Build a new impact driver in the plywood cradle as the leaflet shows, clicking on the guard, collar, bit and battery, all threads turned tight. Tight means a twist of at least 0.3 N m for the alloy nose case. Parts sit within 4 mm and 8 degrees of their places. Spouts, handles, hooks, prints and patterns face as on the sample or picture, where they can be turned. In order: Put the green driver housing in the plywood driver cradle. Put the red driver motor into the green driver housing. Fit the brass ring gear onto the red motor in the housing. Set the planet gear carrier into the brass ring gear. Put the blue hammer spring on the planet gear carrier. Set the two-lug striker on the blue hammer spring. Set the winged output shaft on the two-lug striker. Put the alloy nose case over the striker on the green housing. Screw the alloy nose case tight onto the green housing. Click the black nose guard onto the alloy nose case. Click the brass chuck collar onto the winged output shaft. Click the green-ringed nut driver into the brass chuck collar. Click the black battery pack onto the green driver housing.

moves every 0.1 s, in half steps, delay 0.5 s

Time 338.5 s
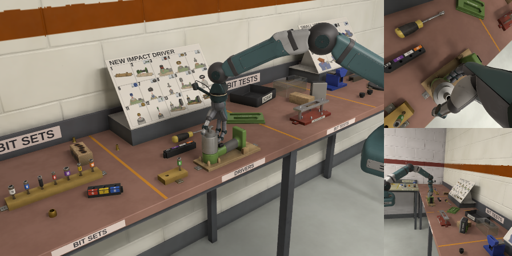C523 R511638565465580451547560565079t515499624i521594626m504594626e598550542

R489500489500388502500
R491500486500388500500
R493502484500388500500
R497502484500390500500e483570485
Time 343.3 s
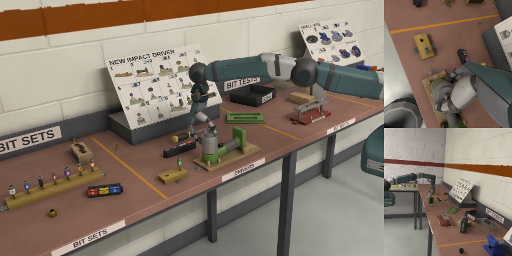C523 R508639563550580467433560544057t515510624i522582626m504584625e588574544

R518500497500608498500
R518500493500608498500
R515500489500608500500
R511500487500606500500
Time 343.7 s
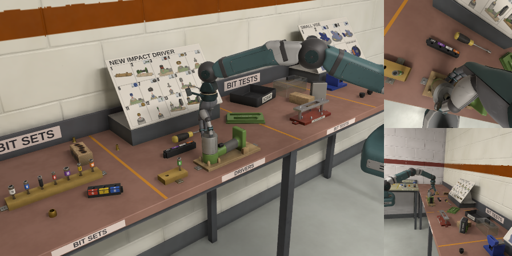C523 R509639565509580441487560579057t515510624i522582626m504583625e594560545

R507500488500598500500
R505500488500588500500
R501500488500572500500
R500500492500554500500
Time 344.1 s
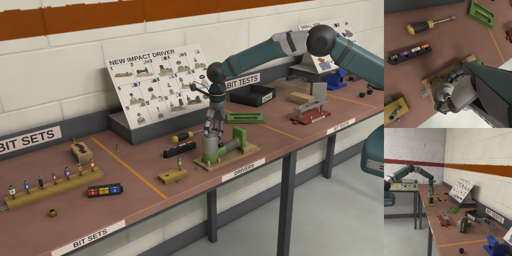C523 R511639565463580453549560563058t515510624i522582626m504583625e599550542

R500500496500530502500
R498500498500510502500
hold
hold
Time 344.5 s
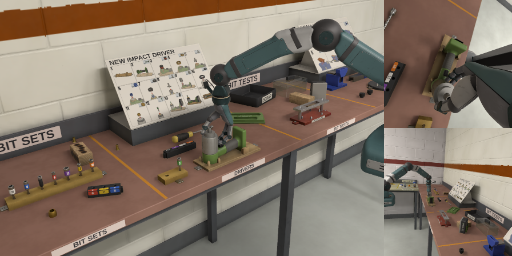C523 R512639564442580485578560519058t515510624i522582626m504583625e600546538

R498500498500498502500t501507500i499496500m500497500
R496502496500494502500t499500500i500499500m500499500
R496502498500488502500t500498500i500502500m500502500
R498500500500482502500t499496500i500504500m500505500
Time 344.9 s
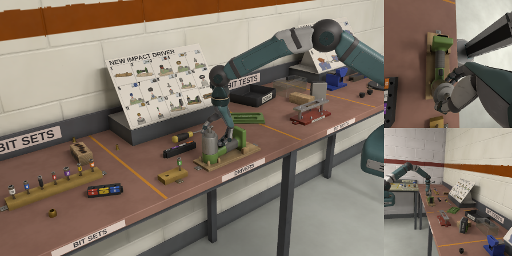C523 R512639563440580506580560492057t514510624i522582626m504583625e600546537

R498500504500464502500t499490500i500511500m500511500
R496502508500444500500t500490500i499512500m500509500
R495500512500424500500t500494500m500505500
R493500514500408500500t501499500i499502500
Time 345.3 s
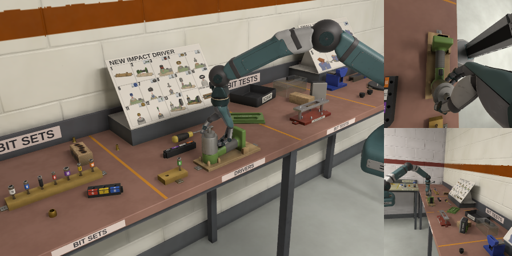C523 R512639563440580504580560495059t515509624i522583626m504584625e600546537

R493500512500398500500i500498500
R489500511500392500500
R486500509500390502500t500501500
R484500505500388502500
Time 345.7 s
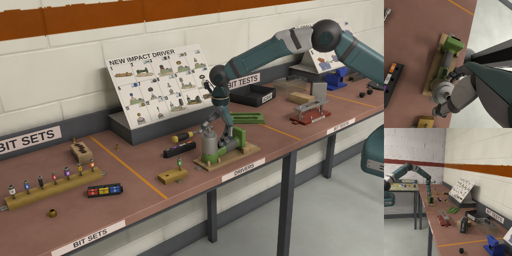C523 R512639563442580484577560521079t515499625i522594626m504594625e600547538

R484500501500388500500
R484500497500388500500
R486500493500388500500
R487500491500388500500
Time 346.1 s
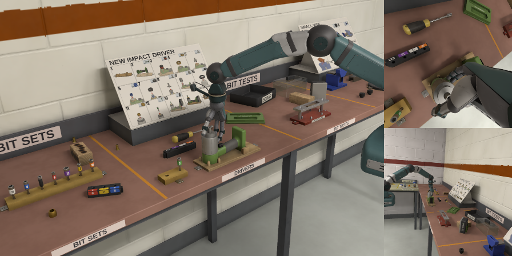C523 R511639564465580451547560565079t515499625i521594626m504594625e598551542

R489500489500388500500
R491500486500388500500
R495500486500390500500
R499500484500390500500e485572483
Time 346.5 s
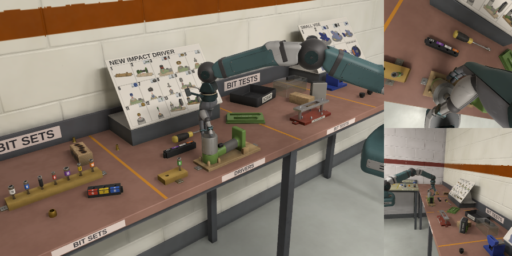C523 R509639564514580441482560578078t515500625i521593626m504594625e593562545

R503500484500388500500e489528485
R505502484500388500500e497464482
R509500485500388500500
R511498489500388500500
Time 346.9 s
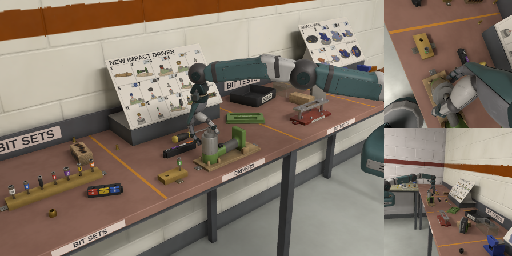C523 R508639563556580477426560530078t515500625i521593626m504594625e587578544

R514498491500388500500
R516500493500390500500
R518498495500388500500
R516498499500388500500
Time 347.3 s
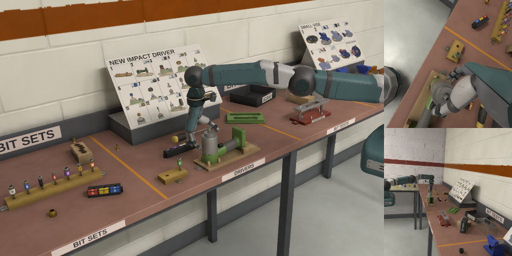C523 R508639561554580527428560465078t515500625i521593626m504594625e585582540

R516498503500388500500
R514500507500390500500
R513500509500396500500
R511500509500402498500t500504500i500496500m500495500
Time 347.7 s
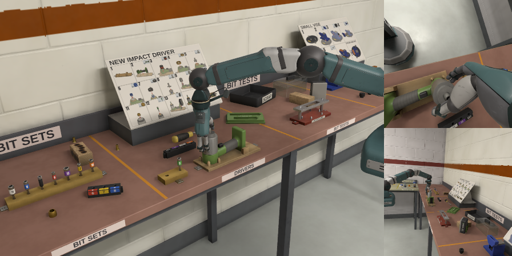C523 R510639561515580558479560423078t515500625i521593626m504594625e589565536

R509498510500416498500
R505496510500436500500t500504500m500495500
R502496506500464500500t500504500i500496500m500495500
Rt500504500m500495500
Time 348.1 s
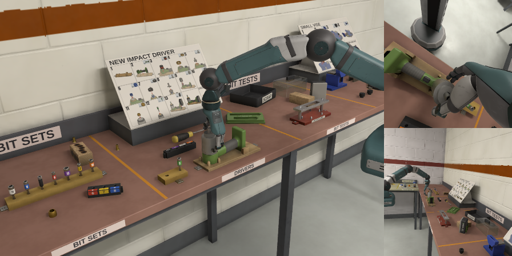C523 R511639561467580550543561433078t515500625i521593626m504594625e595553534

R500502498t500504500i500496500m500495500
R500502500500500500500t500504500i500496500m500495500
R500502500t500504500i500496500m500500499
R498502500500504500500t500499500i500496500m500501500
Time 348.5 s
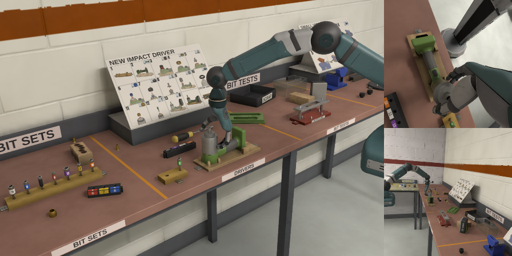C523 R512638562445580525573560467070t515504625i521589626m504589625e598547536

R498502498500522500500t500503500i500499500m500498500
R496502494500544500500t500507500i500496500m500496500
R493500490500564500500t501512500i499494500m500495500
R491500490500580500500
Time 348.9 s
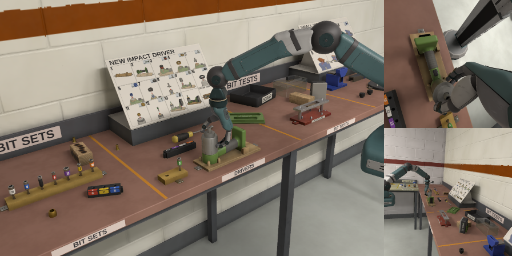C523 R512639562445580524573560469062t515508625i521585626m504585625e599547536

R487502491500594502500t501511499i499493499m500494499
R486502493500602502500
R484502495500608500500
R482500499500608500500t500511499
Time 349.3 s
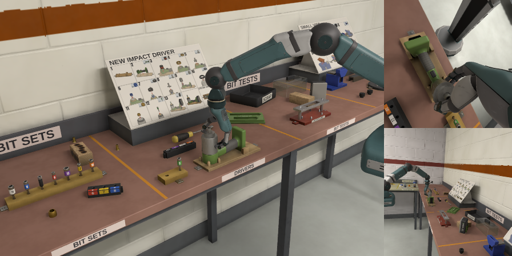C523 R512639562452580536564560452060t515509625i522584626m504584625e598549535

R482500503500608502500
R484500505500608502500
R486500509500608502500
R487500511500608502500
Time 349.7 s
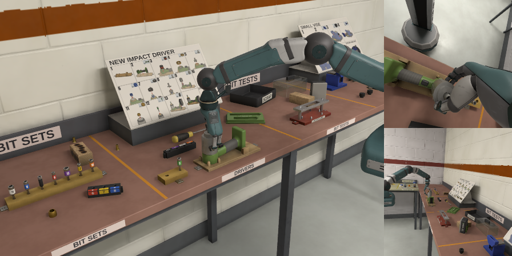C523 R511639561488580559517560422059t516510625i522583625m504584625e593555534

R489500513500608500500
R493500514500608500500e489582523
R497502516500608500500e497548520
R501500518500608500500e505484520
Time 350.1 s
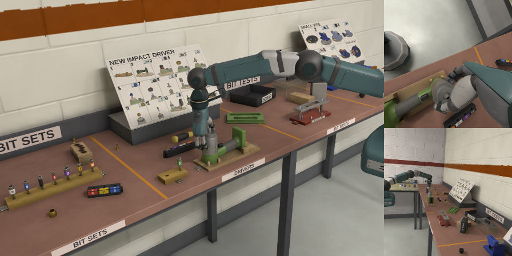C523 R509639561535580549454560435059t516510624i522583625m504584625e588569536

R503500516500608500500e513434515
R507500516500610500500
R511500513500608500500
R513500511500608498500
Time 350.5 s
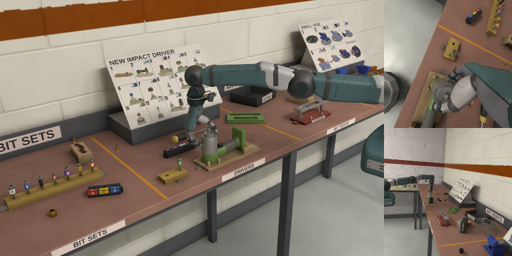C523 R508639562559580508421560489059t515510624i522583625m504584625e585585541

R515500509500608498500
R516500507500608500500
R520500503500608498500
R520500499498610498500t508511500i498496500
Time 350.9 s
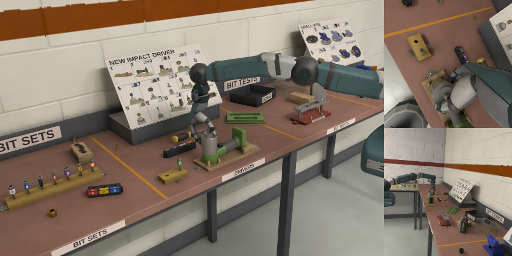C523 R508639563546580462438560551058t516510624i522583625m504584625e588575544

R520502495498610496500
R516502491498610496500t512510500i497495500
R511504485498610496500
R507506486498608498500t512509500i498493500m500498500
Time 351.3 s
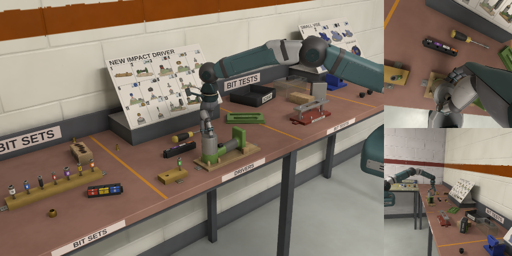C523 R509639564503580440494560580058t510510624i523582625m505585625e594560545

R503506486498600498500t510511499i499491499m500496500
R499506488498590498500
R498506494498574498500t511511500
R496506500498558498500i499496500
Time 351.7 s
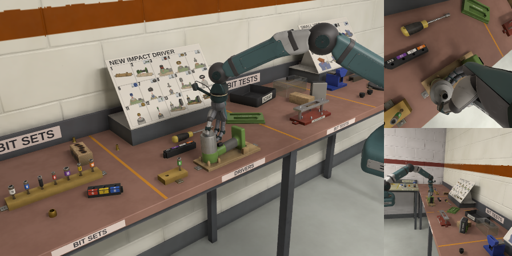C523 R512639565458580456554561558054t509512624i522583625m504581625e599550542

R496506506498534498500t513512500i499494500m500497500
Rt508506500i500497500m500498500
R499508512t508506500i501497500m500498500
Rt509507501
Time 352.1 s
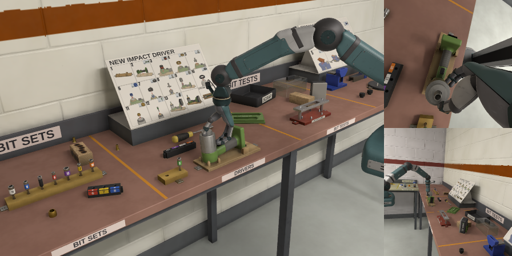C523 R512639562439579494579561509047t509515623i521577625m504576625e600546538

R498500504500500500500t511507501m500499500
Rt512508501
R498504506t511508500i500497499m500499500
R498504506i500496499m500499500
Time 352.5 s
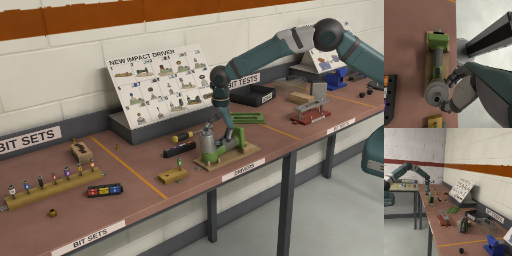C523 R512639561439579505579561493043t506516623i520575625m504574624e600546536

R498504506t509507500
R498504508500498498500t504503500i500499500
R499506512500494498500t500499500i500501500m500501500
R497508512500490498500t500497500i500503500m500504500
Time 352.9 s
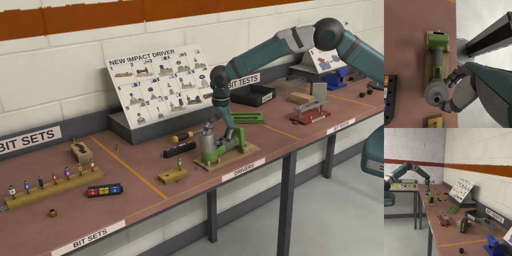C523 R512638561439579505579561493042t506517623i521575625m504573624e600545536

R497508510500486498500t501496500i500505500m500506500
R496506508500478500500t507486501i501515500m500516500
R496504506500470500500t511482501i501517500m500517500
R496502506500458500500t514483501i500512500m500514501
R496500508500446500500t512491500i500504500
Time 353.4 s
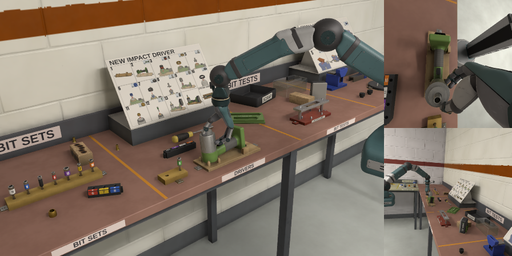C523 R512639562439580504579561496044t503515623i520576625m504573624e600546537

R495498510500432500500t504501500
R493500510500420500500t500505501
R489500513500414500500t498505501
R485500515500412502500i504499501
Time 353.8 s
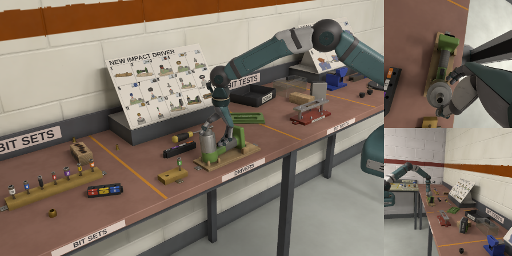C523 R512640563440580492579560511076t510500624i521592625m504589625e600546538

R477500519500410504500i507499501
R479504517500408504500i507500501
R486502505500410502500i502500500
R490498495500408502500
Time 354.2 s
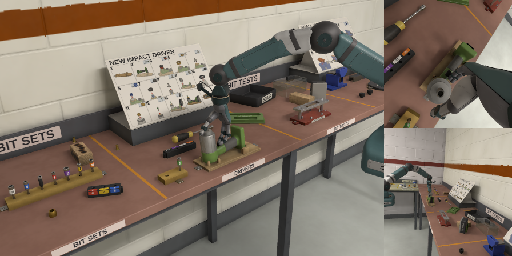C523 R512639563454580462563560550081t516498624i515594625m504593626e599548540

R488500495502406504500
R486500495502408506500
R489498491509406514500
R495496488515406523500
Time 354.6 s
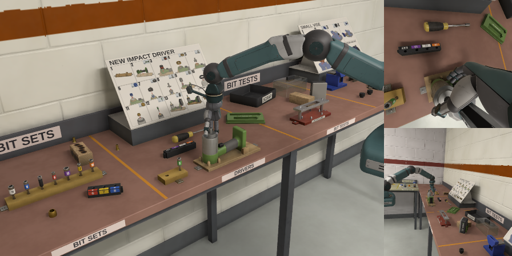C523 R510640565487580441519560578078t516500625i522594626m504593626e596555544

R501494486524406533500
R505496486534408540500
R509498485540414544500
R511500485546424542500t500502500i500496500m500497500
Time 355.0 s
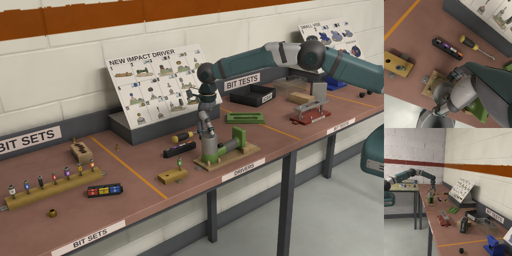C523 R509640564525581447462558572078t516500625i522593625m504593626e593563545

R511500489542440536500t500503500i500495500m500495500
R510500493536456528500t500503500i500495500
R504502496523476517500t499503500i500495500m500495500
R500502498508492506500t499503500i500495500m500495500
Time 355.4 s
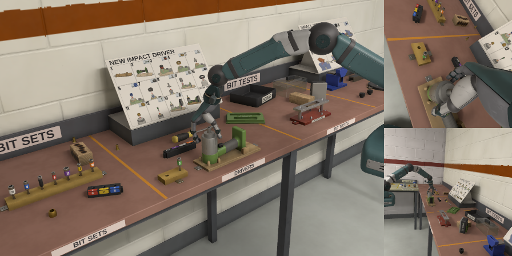C523 R509640563526596487411529534078t516500625i522593625m504593626e599549540

Rt500503500i500495500m500495500
R500502500t500503500i500495500m500495500
Rt500503500i500495500m500495500
R500502500t500503500i500495500m500495500
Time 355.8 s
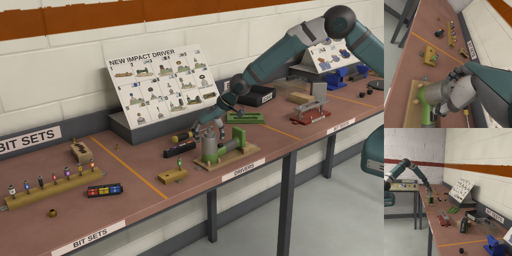C523 R510640562500598522400501498071t516503625i521588625m504589626e608536536

R498500502492510500500t500503500i499500500m500498500
R500500504484520501500t500504500i500501500m500500499
R502500504480528501500m500501500
R500500504478530501500t500504500
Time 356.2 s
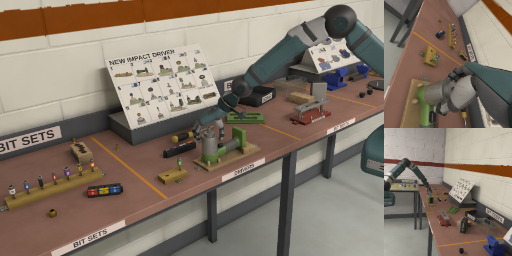C523 R510640562499597524400500497061t515506625i521582625m504583626e608536535

R500500506478530503500t500504500
R500498506478530505500t500504500
R500498504482526505500i500498500m500498500
R500500504486520505500t501513498i499491499m500495499
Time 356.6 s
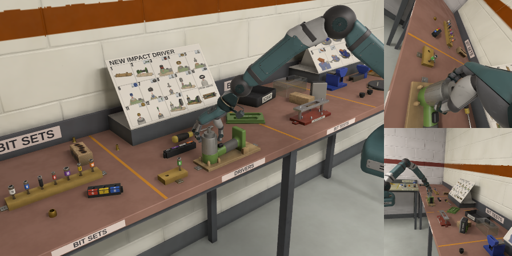C523 R510640562501599516400500507056t515510625i521581625m504581625e608536536

Rt503522496i499484498m500491498
R500500502498504500500t504526495i499483498m500490498
Rt504527495i499482497m500488498
hold
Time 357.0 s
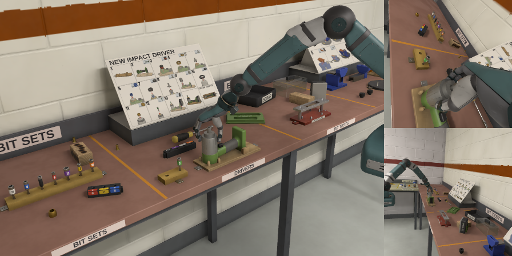C523 R510640562500600501404500527055t514512625i521582625m504582626e608537537

R502498502t505527494
R504498504496506502500t505528494
R504498506492514504500
R506498508488518505500
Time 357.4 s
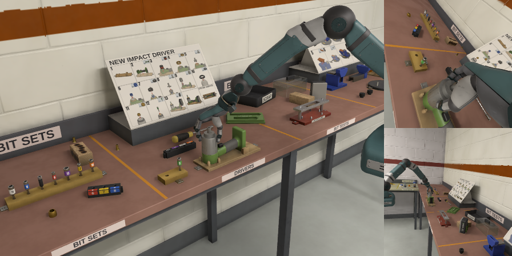C523 R510640562498600495407500536050t513514624i522579625m504580625e608537537

R506498508488520505500
R506498508488518505500t509527494
R507498512492514504500
R507498512494510502500t513526495m499487497
hold
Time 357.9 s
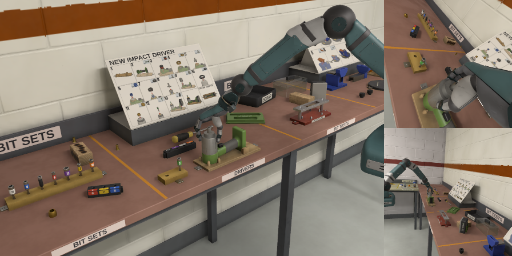C523 R510640562497600493408500539050t513514624i522579625m504580626e608536537

Rt516527495
hold
R502498500500500500500
Rt518527494
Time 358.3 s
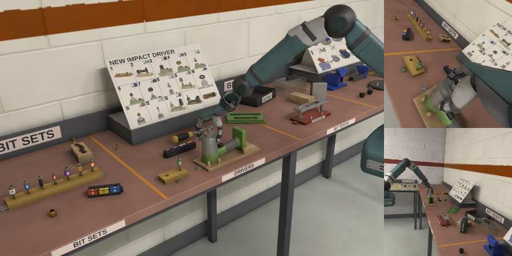C523 R510640562492599486413500549050t508515624i523578625m505581626e609536537

hold
Rt519528494
R502500506t516527495
R504498508t510513499i498492499m499494499
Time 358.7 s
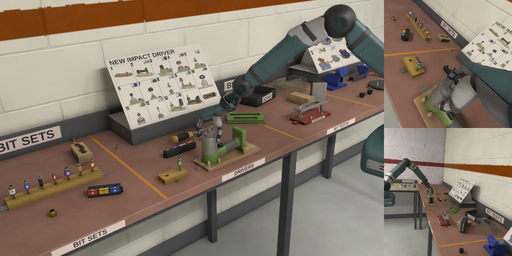C523 R509640561492599485413500550050t508515624i523578625m505582625e609536537

R507498512498506500500t500499500i500501500m500501500
R507498514496508502500t500498500i500502500m500502500
R507498514t500496500i500504500m500504500
Rt503489500i499509500m500508500
R504498508t505491500i498509500m499508500
